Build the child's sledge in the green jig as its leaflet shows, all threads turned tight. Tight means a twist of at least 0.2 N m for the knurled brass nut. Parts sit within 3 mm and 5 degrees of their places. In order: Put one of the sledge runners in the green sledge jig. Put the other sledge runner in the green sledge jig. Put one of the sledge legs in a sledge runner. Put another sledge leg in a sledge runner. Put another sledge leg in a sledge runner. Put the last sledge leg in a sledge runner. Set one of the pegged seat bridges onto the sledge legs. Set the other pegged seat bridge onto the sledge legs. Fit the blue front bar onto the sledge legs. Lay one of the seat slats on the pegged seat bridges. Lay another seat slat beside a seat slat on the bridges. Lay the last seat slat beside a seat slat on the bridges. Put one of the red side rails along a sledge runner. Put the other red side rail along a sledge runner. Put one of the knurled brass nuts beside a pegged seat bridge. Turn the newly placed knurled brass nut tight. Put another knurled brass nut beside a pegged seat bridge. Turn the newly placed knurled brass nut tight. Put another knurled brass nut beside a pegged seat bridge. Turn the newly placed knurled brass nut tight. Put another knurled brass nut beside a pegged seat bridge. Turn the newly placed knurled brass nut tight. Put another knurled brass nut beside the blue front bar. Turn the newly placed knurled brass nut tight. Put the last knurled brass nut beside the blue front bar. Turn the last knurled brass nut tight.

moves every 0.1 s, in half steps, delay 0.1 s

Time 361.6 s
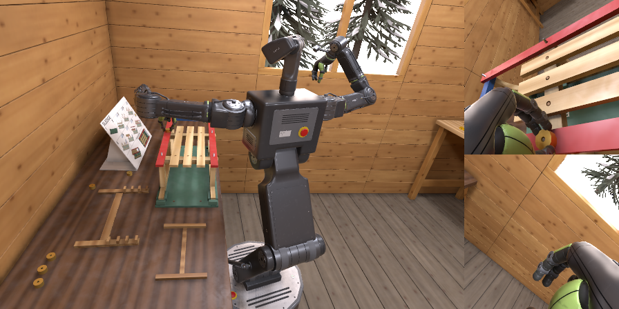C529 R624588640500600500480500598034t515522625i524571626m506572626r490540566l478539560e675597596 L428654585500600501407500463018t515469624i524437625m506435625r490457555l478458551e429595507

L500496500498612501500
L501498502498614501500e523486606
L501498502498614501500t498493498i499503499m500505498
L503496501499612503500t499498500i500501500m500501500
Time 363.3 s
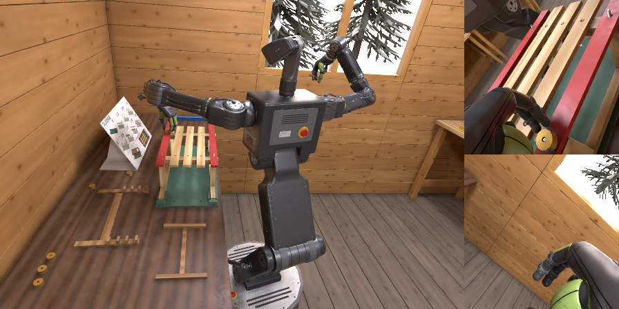C529 R624588640500600500480500598034t515522625i524571626m506572626r490540566l478539560e674597596 L428654585499600500407499537030t515476624i524431625m506430626r490459563l478460557e432592530

L503496496502388499500r500500502l501500501
L504498498502388499500
L504496498502388499500
L504496498504392500500r500501501l500501501
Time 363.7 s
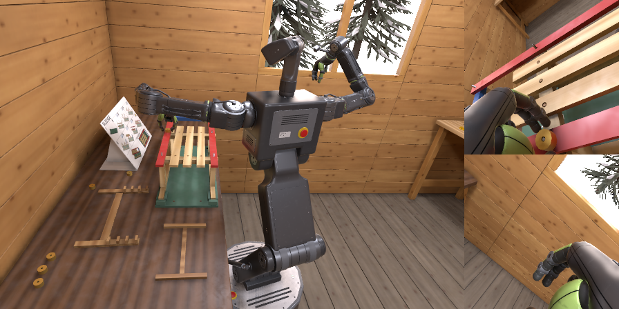C529 R624588640500600500480500598034t515522625i524571626m506572626r490540566l478539560e674598596 L428654585499600499410499456030t515476624i524431625m506430626r490459565l479460559e429594509

L504496498504398500500
L502496499503410501500
L503498501502418499500
L504498503502420499500
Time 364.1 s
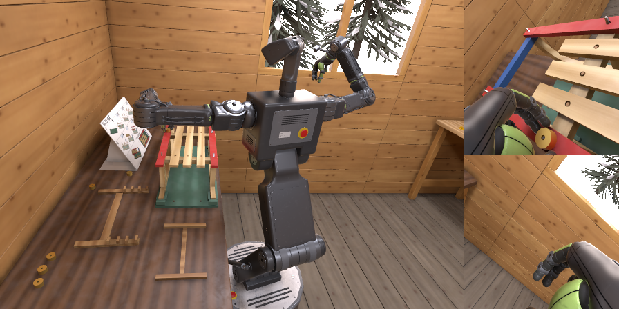C529 R624588640500600500480500598034t515522625i524571626m506572626r490540566l478539560e674598596 L429654585500600499463499407030t515476624i524431625m506430626r490460566l478461560e431598491

L504498500502422499500
L504496500502422499500
L502498499500420500500
L501498502501418502500
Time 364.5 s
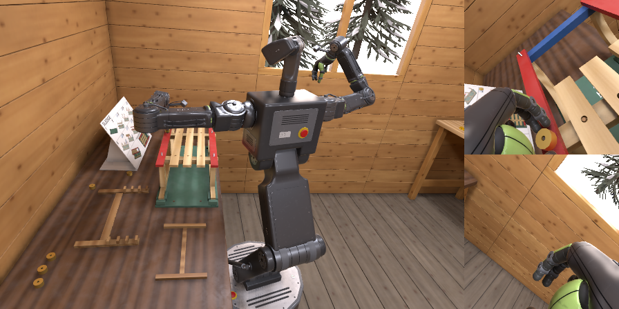C529 R624588640500600500480500598034t515522625i524571626m506572626r490540566l478539560e674598596 L429654585500600499520499402030t515476624i524431625m506430626r490460566l478461560e432600486

L499496503503414501500e492482539
L499496503502406499500
L499498503499398498500
L501500502499392498500e491470610
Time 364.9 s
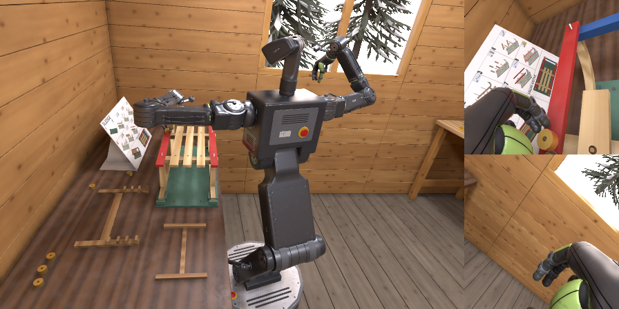C529 R624588640500600501480499598034t515522625i524571626m506572626r490540566l478539560e674597596 L429654585500600500574500433030t515476624i524431625m506430626r490460566l478461560e430597494

L501498502500388500500
L498496501498388501500e506468611
L499498498497388499500t500496500i500504500m501506499
L498498496499388498500i500509500
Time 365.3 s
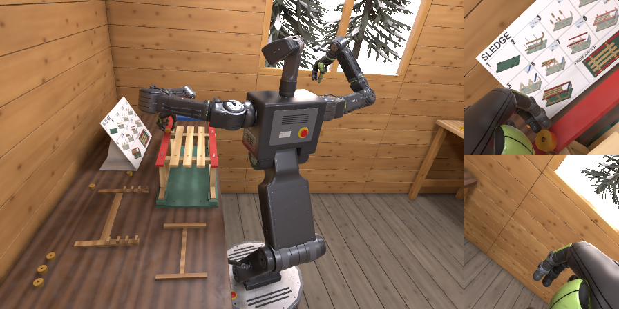C529 R624588640500600500480500598034t515522625i524571626m506572626r490540566l478539560e674598596 L429654586500600501600500507030t515476624i524431625m506430626r490460566l478461560e430591516

L500500496499394498500i500503501m500505500e518494579
L501498497497432499500t500496500i500504500m500499500
Li500499500m500499500
Lt500496500
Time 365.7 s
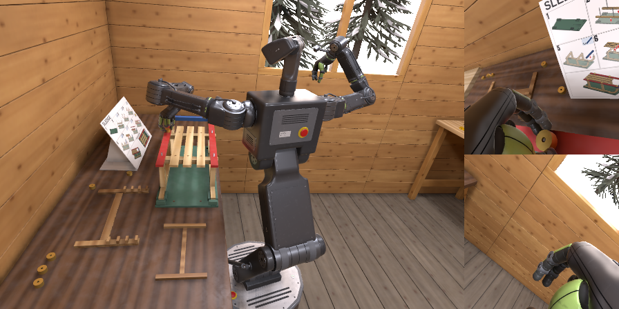C529 R624588640500600500480500598034t515522625i524571626m506572626r490540566l478539560e674597596 L428654586499600500572500570022t515472624i524436626m506433626r490460566l478461560e432589531

Lt500499500i499502500m500502500
Lt501496499i499505499m500504499r500500498l501500498
Lt500495499m499505499r500500497
L501498497500526500500t500492497i499505498l501499497
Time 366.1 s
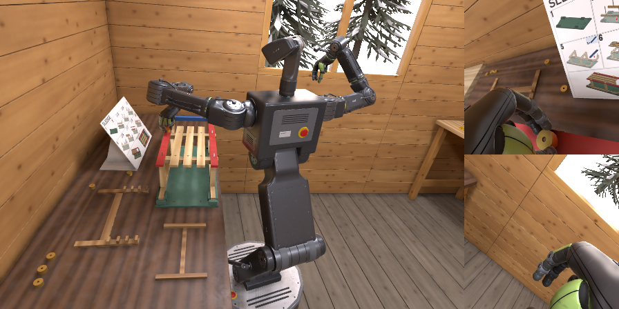C529 R624588640500600500480500598034t515522625i524571626m506572626r490540566l478539560e674597596 L428654586500600500571501571020t515470624i524437626m507434625r490460565l479461559e433590532

L501498497500570500500t500492498r500500497
L503498496500604500500t500491498i499505499m500505499r500500497l501500497e485494426
L503498496500614500500t500491498i500506499m500505498l500500498
L503498496500616500500t500489497r500500497l500500498
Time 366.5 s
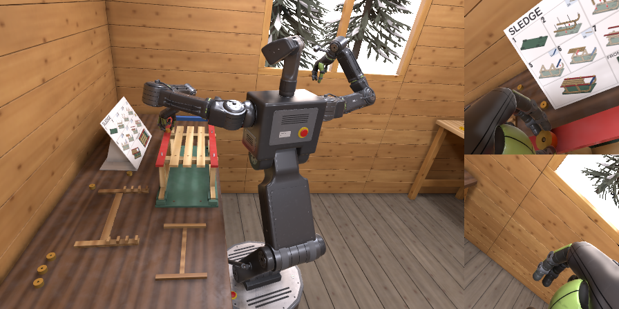C529 R624588640500600500480500598034t515522625i524571626m506572626r490540566l478539560e674598596 L428654586500600500597500523018t516469624i523437625m506435626r490460562l479461556e431589523

L503498496501616502500t499488497i499507498m500506498l500500498
L503500496501614502500r500499497l500499498
L502498495500608500500l500499498
L500498496500600500500r500499498l500499498
